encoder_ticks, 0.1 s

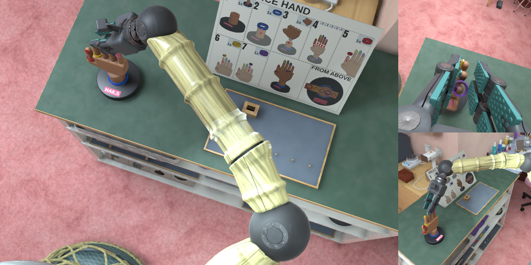R joints 115 22 81 88 141 59 -45, 724 191 273, -13 66 -74, 98 21 1, 23. Torso joints 511. Camera 387 -281 1343, 23 14 -96, 51 -86 0
3362,2295,2969,3053,3652,2714,1540,23,511

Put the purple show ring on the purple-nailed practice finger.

3351,2299,2964,3064,3643,2701,1538,19,511
